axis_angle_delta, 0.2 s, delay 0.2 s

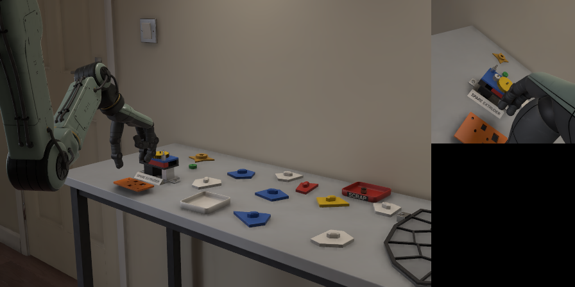R 524 246 88, 0 0 -100, 100 1 0, 67, tips 19 13 149, 31 98 150, 8 99 149, -14 49 79. Camera -401 -961 499, 70 68 -24, 69 -72 -1

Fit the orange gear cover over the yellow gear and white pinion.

position: -0.1 -0.1 -3.9; rotation: -0.03 0.00 -1.00 0.5; gripper: 6.7; thumb: 0.0 -0.1 0.0; index: 0.0 0.0 0.0; middle: 0.0 0.0 0.0; ring: 0.0 0.0 -0.1
